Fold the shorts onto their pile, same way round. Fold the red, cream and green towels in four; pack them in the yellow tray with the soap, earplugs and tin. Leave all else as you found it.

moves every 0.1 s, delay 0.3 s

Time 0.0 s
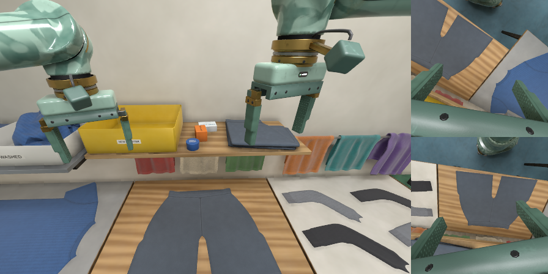C529 R536539318500600500408500460110e600493286 L443553321500600500408500460110e408511260 E477529

hold
E501510
E503535
E506566
E507589
E508593
E506574
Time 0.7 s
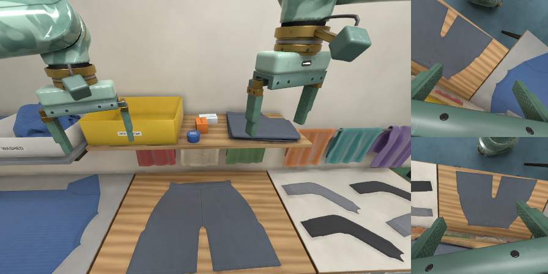C535 R537536319500600500408500461110e601490285 L444550323500600500408500461110e408508261 E477535

hold
hold
hold
hold
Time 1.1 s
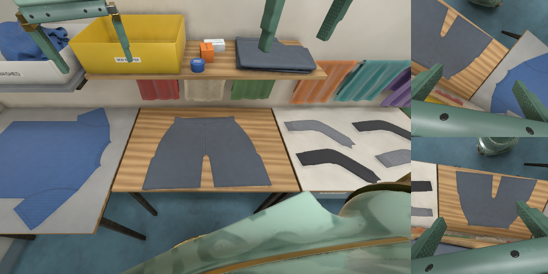C555 R539529321500600500407500464110e603482286 L447542328500600500407500464110e409500268 E479555

hold
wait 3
R500503500e502507504 L500503500
R500507500e502513507 L500507500e500505500
R500511500e501515504 L500511500e500508499
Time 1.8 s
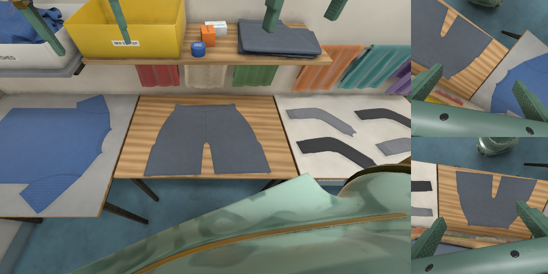C556 R540528321500600500407500464110e603482286 L448542328500600500407500464110e409500268 E479556

R500513500e500514501 L500513500e500511500
R500517499e500516500 L500517499e499515500
R500520499e500518500 L500520499e498517501
R500524500e500519500 L500524500e497520501
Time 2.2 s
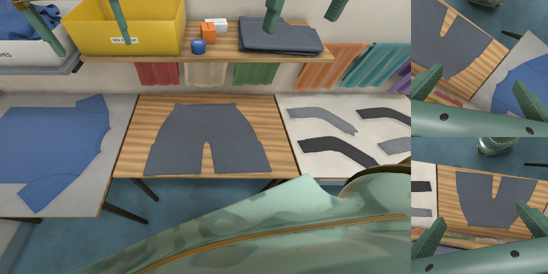C556 R540528321500600500407500464110e603482287 L448542328500600500407500464110e409498268 E479556

R500524500e500519500 L500524500e497520502
R500522500e499518500 L500522500e497519502
R500520500e499518500 L500520500e498518502
R500519499e499519500 L499520499e498519502
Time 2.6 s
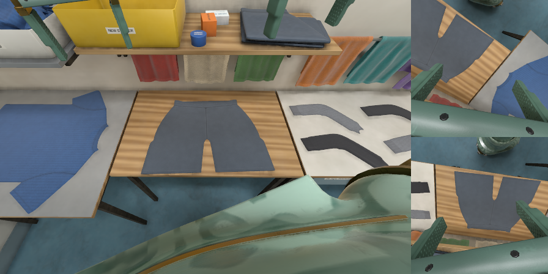C556 R540530319500600500407500464110e604483286 L448544327500600500407500464110e409499267 E479556

R500519499e499520500 L499519499e497519502
R500520500e499520501 L500520500e498519502
R500520500e499520501 L500520500e498519502
R500520500e499520501 L500520500e497519502
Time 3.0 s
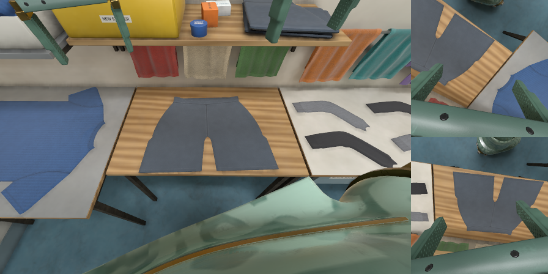C556 R541530318500600500407500464110e605482284 L449544325500600500407500464110e408498266 E479556

R500521500e500521502 L500521500e497520503
R500521500e500521502 L500521499499500500500e497520503
R500520500499500500500e500520502 L500520500e497519503
R500519499e500520502 L500519500e497517502
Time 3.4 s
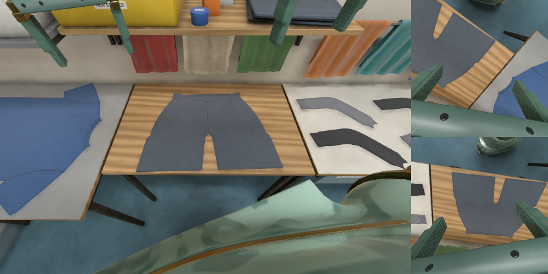C556 R542530315500600500407500464110e606482282 L450544322500600500407500464110e408498264 E479556

R500519499e500520502 L500519499e496517502
R500519499e500520502 L500519499e496518502
R500520500e500520502 L500519500e496518503
R500520500e500521502 L500520500e496519503
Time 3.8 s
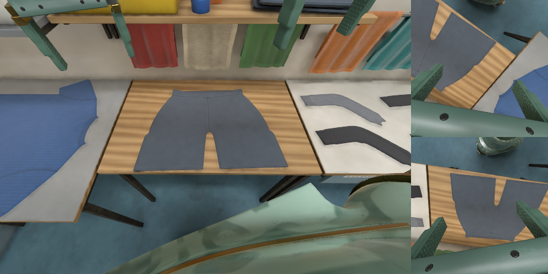C556 R543530313500600499407499464110e607482280 L451544320500600500407500464110e408497263 E479556

R500519500e500521502 L500520500e496518503
R500519500e500521502 L500519500e496518503
R500519499e500521503 L500518499e496518503
R500519499e501522503 L500519499e496518503
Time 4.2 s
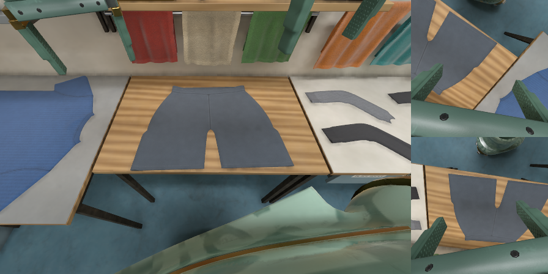C556 R544530310500600499407499464110e609483277 L452544317500600500407500464110e407496261 E479556

R500520500e501522503 L500520500e496518503
R500520500e500522503 L500520500e496519504
R500520500e501523503 L500521500e495519504
R500520500e501523504 L500520499e495518503
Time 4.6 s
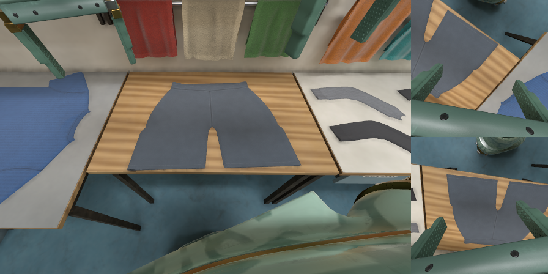C556 R545530306500600499407499464110e610483275 L453544313500600500407500464110e407495259 E479556

R501520499e501523504 L500520499e495518503
R501520499e501523503 L500519499e495518504
R500520499e500523503 L500519499e496518504
R500520499e500523504 L500519500e496518504
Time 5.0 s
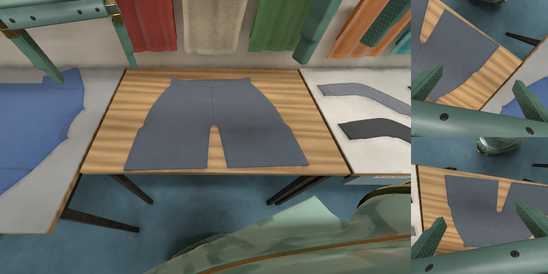C556 R547530302499600499407499464110e613484273 L455544309500600500407500464110e406494256 E479556

R500519499e501523504 L500520500e496517504
R500520499e501523504 L501520499e495518504
R500519499e500523504 L501519499e495517504
R501519499e501524504 L500518499e496517503
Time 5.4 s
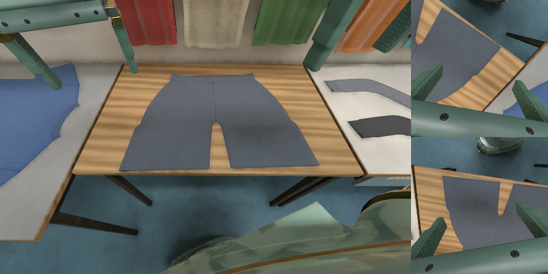C556 R549529298499600499407499464110e615485270 L456543305500600500407500464110e406492254 E479556

R501518499e501524503 L500517499e496516503
R501515499501500500500e500523503 L500515498e496515502
R500511499e499519502 L500511498e497512501
R500508498e499512501 L500507498501500500500e498507500
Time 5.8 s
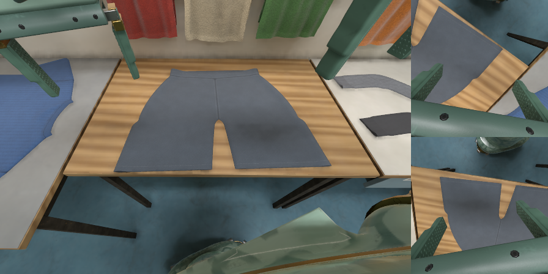C556 R550528293499600499407499464110e617486267 L458542300500600500407500464110e406490251 E479556

Re500505500 L501503499
hold
hold
R500501500
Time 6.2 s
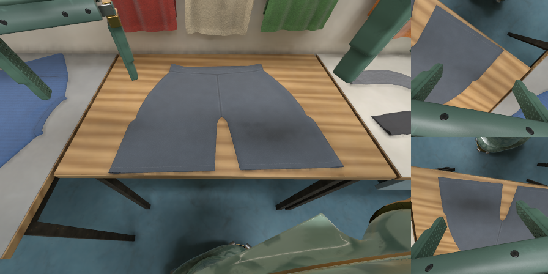C556 R552526290499600500407499464110e618486264 L460540297500600501407500464110e406488248 E479556

hold
L500500499
E500493
E500470
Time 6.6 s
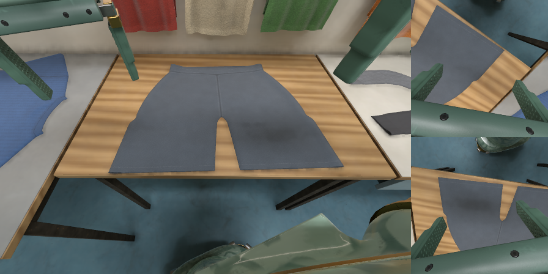C556 R552526290499600500407499464110e618486264 L460540297500600501407500464110e406488248 E479556

E500440
E500415
E500409
E500426
hold
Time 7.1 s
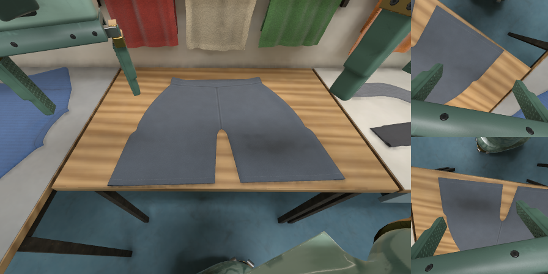C548 R552529288499600500407499464110e618489262 L460543295500600501407500464110e406491246 E479548

hold
hold
hold
hold
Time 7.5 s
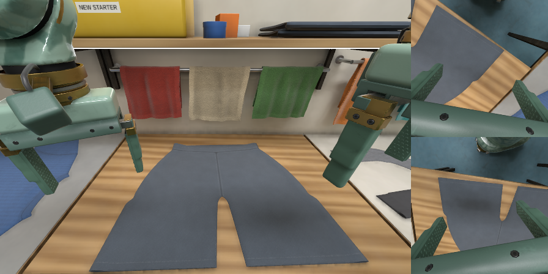C531 R551536286499600500407499464110e618496260 L459550292500600501407500464110e406498243 E479531

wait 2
L500500500
L501501502500502499500
L501503507501505497500
L502505513502508494500e495510505
L501507519503512492500e493514506
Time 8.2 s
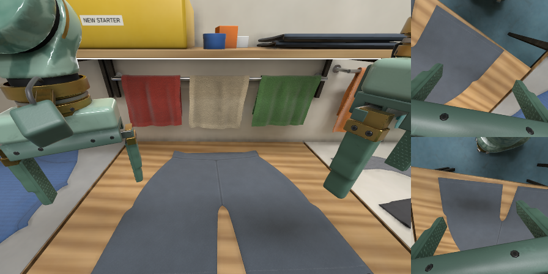C530 R551537286499600500407499464110e618497260 L459551293500600501407500464110e406499244 E479530

L501509525505516490500e490520508
L500511529507518488500e488524509
L497514534510519487500e486529509
L494517538513520488500e486532509
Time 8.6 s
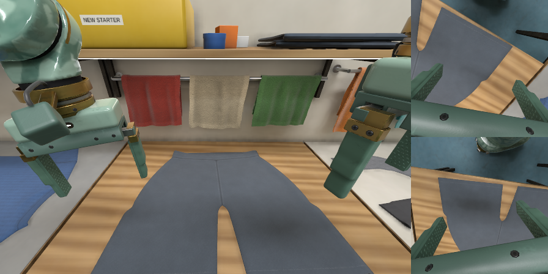C530 R552536285499600500407499464110e618497260 L460553299510599503403510478110e404505247 E479530

L490521540515520489500e488535510
L485523541517520491500e487537507
L480527540519519493500e487539505
L475531539519517495500e488539502
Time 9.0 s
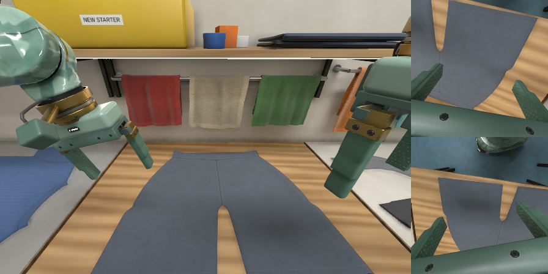C530 R552536285499600500407499464110e618496260 L458560314529595512404528510110e398518251 E479530

L471533537520515498500e489538500
L468535532520514501500e490537498
L468535527518512503500e492534496
L468535522517510504500e493530495
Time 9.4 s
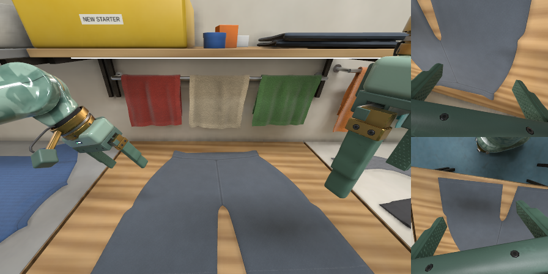C530 R551536286499600500407499464110e618497260 L449572331543587526414529542110e394535252 E479530

L470532516514508505500
L474527512511506506500
L480522508509504505500
L486515504506503504500
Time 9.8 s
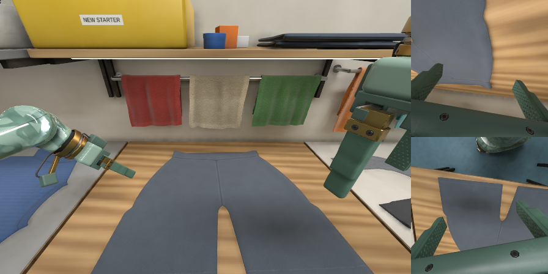C530 R551537286499600500407499464110e618497260 L436587342545581539423513562110e391547251 E479530

L492508501
L497502501501500501500
hold
hold
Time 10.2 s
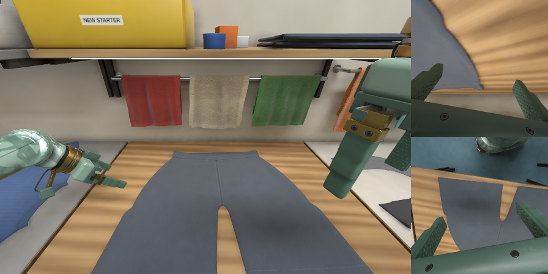C530 R551537286499600500407499464110e618497260 L428595345542579545427500568110e390553249 E479530

L501499499
hold
hold
R502500501500502501500
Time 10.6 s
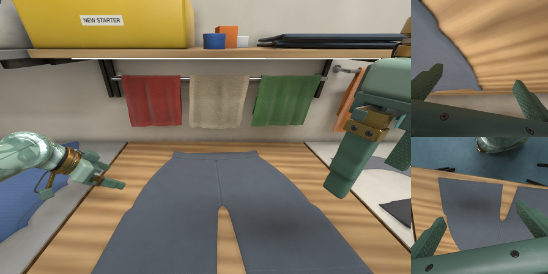C530 R551537286499600500407499464110e618497260 L428596345542579545426500568110e390553249 E479530

R504501503500506503500
R507503507500510505500
R509505510500514507500
R510508513498519509500e517525500
R510511514497522511500e518531501
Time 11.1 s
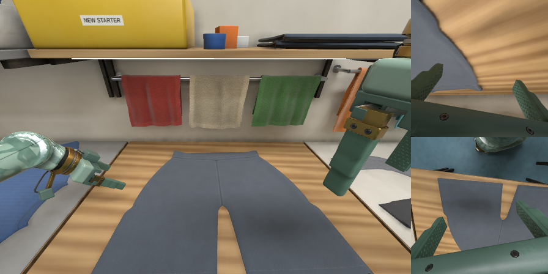C530 R553537287496600500405497469110e621500260 L428596345542579545426500568110e390553249 E479530

R509514516495525513500e519539506
R506519518493526514500e518546511
R501524519490526513500e513549517
R494527519487526513500e508553522
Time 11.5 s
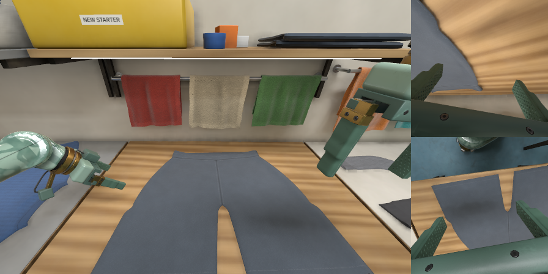C530 R557541293482598499402482499110e629514262 L428595345542579545426500568110e390553249 E479530

R484530519485525512500e501554528
R474531515483522510500e492553534 Le500501500
R463531512482519508500e483551540
R453528507482516505500e472546546
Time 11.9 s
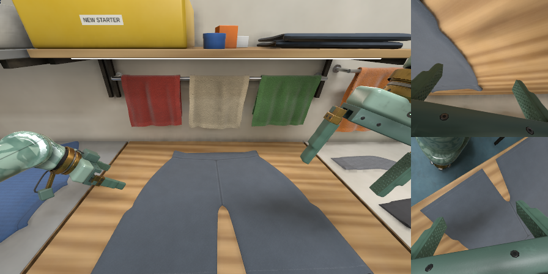C530 R556552301461592494415466540110e632536271 L428596345542579545426500568110e390553249 E479530

R446526501483513501500e463537548
R440523494484511498500e456528548
R438520487486509494500e450517547
R438518480490507491500e444508544
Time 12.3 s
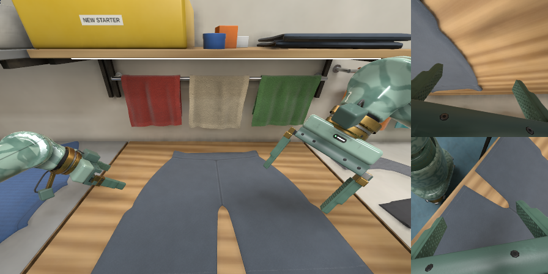C530 R539565306449584482432474569110e621556290 L428596345541579545426500568110e390553249 E479530

R442516476494506489500e442499539
R449515473497506488500e443491532
R457516472500506488500e445485526
R464517473503505488500e448481520
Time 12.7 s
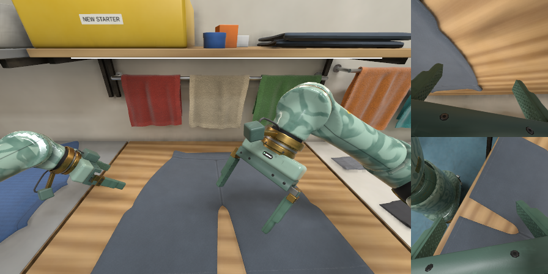C530 R512575300456585472440495580110e597560309 L428596345542579545426500568110e390553249 E479530

R472517475506505488500e450479514
R478515479507505489500e457478510
R485514483507505491500e464480505
R490513488507504493500e473483503
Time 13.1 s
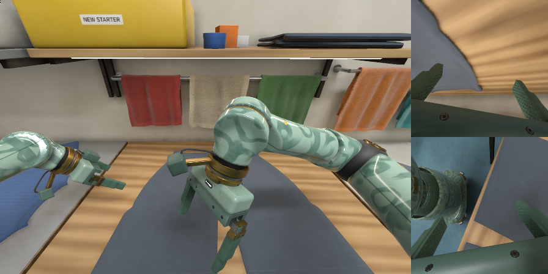C530 R494582288471593477446504584110e574552318 L428596345542579545426500568110e390553249 E479530

R493510491506503495500e478486501
R495506494504502497500e485490500
R497503497502502499500
R500501499501501500500
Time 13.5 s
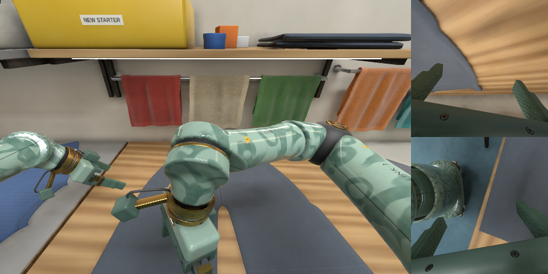C530 R488588282483598489452502588110e560544320 L428596345542579545426500568110e390553249 E479530

R501500499
hold
hold
hold
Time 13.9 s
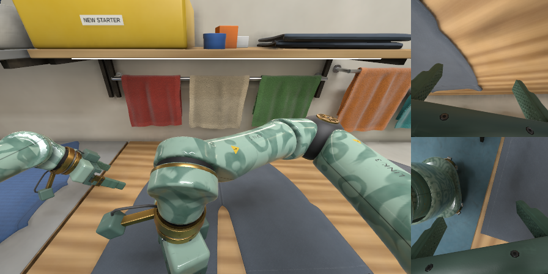C530 R487590281484598492454500589110e559543319 L428596345542579545426500568110e390553249 E479530

hold
R500499499
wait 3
B501501499
B502504494
B505508488
B508512481
B511516476
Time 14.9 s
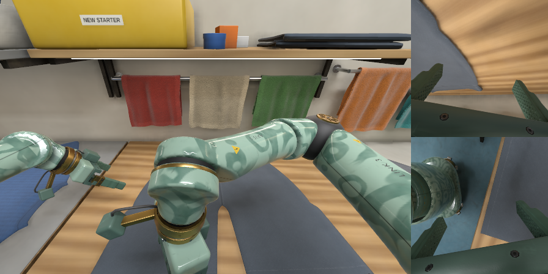C530 R487589281484598492454500589110e558543319 L428596345542579545426500568110e390553250 E479530

B513521470
B514523466
B516526461
B518528458
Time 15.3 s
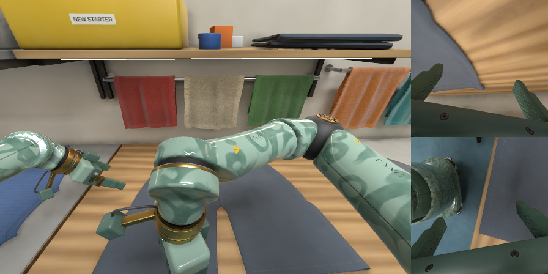C530 R487589281484598492454500589110e558543319 L428596345542579545426500568110e389553251 E479530

B520529457
B520530456
B520530455
B519529455
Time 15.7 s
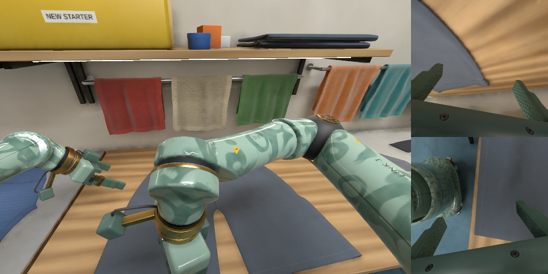C530 R487589281484598492454500589110e559543319 L428596345542579545426500568110e389553252 E479530

B519528457
B517526461
B516524464
R501499499 B514521468
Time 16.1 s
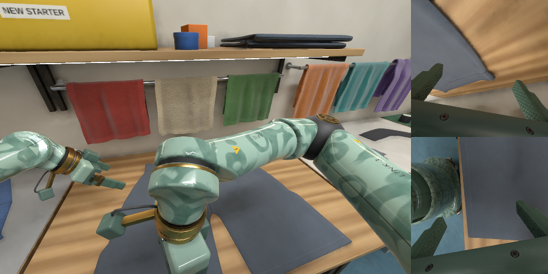C530 R487589281484598492454500589110e559543319 L428596345542579545426500568110e389553252 E479530

B511518473
B509514479
B507511485
B504506492
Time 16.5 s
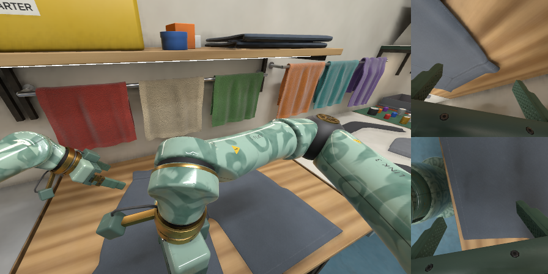C530 R487589281484598492454500589110e559543319 L428596345542579545426500568110e390553250 E479530

hold
hold
hold
hold
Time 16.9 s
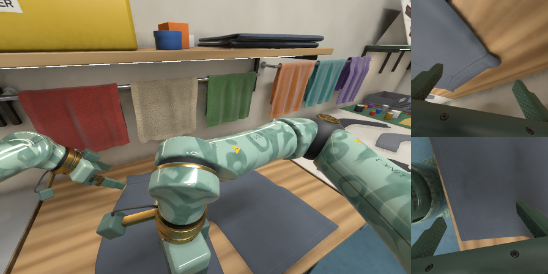C530 R487589281484598492454500589110e559543319 L428596345542579545426500568110e390553249 E479530

E501500
E513496
E536489
E558482
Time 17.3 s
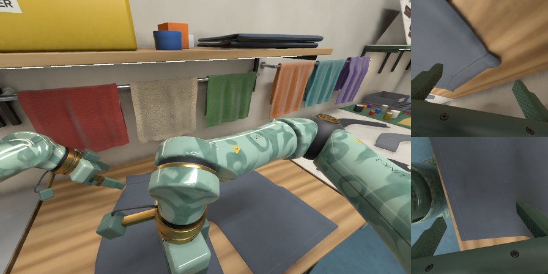C530 R487589281484598492454500589110e559543319 L428596345542579545426500568110e390553249 E479530

E563480
E547485
hold
hold
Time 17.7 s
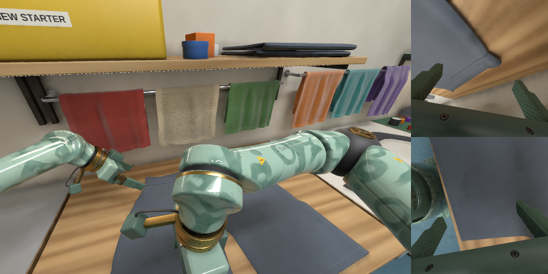C527 R498591282483598495472500596110e575545307 L451597356549579537440500580110e397554270 E490527

hold
hold
hold
hold
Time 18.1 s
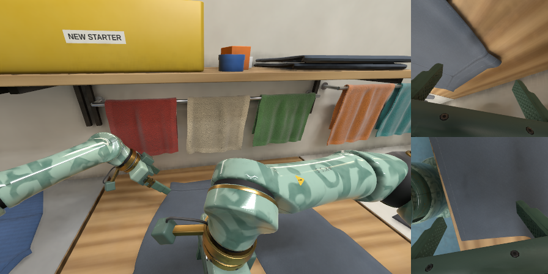C525 R503592282483598497480500598110e582545300 L463598360552579532448500585110e401555279 E495525

R495499497500500500460 L501499500500501500460
R489500495500500500460 L503499500500501500460
R481500492500500500460 L504500501500502500460
R476501490 L505502502500503500484
R471503488 L507503502500504500500
R469504487 L508503503500504500500
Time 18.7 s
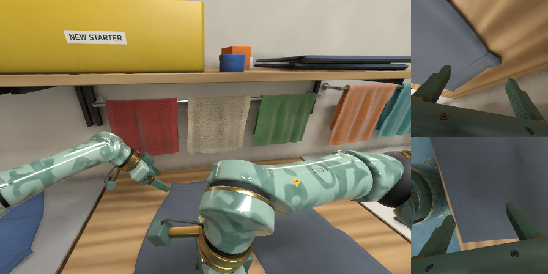C525 R500592281483598496480500598070e577545301 L464598361553579531449500586070e402555279 E495525

R469505487500501500500 L507504503500504500500
R471507488 L507505503501504500500
R473508488 L506506503501504500500
R473509488 L507507503500504500500
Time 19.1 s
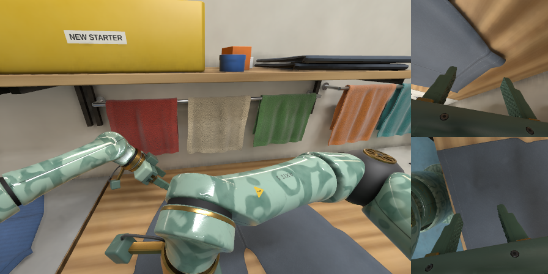C525 R487593276483598496481500598055e562546302 L467599362555579528454501589067e407557282 E495525

R475510488 L506507503500504500500
R477511489 L506507504500503500500
R478515490 L505509504
R480519490 L505510504
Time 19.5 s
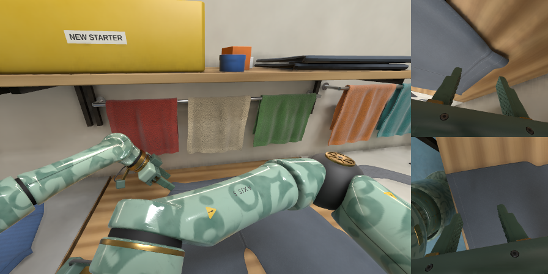C525 R475597271483599497481500598055e549548301 L470602364556579525460500591055e411559284 E495525

R483521491 L504511504
R486521493 L503510504501500500500
R491517495 L502508502
R494512496e495512497 L502505501
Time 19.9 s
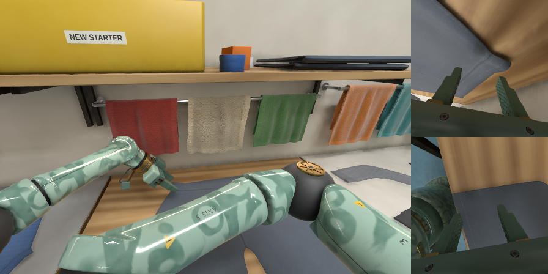C525 R466605267483599497481500598055e540552299 L472607366557579523461501592055e416561285 E495525

R497506497 L501502501
hold
hold
hold
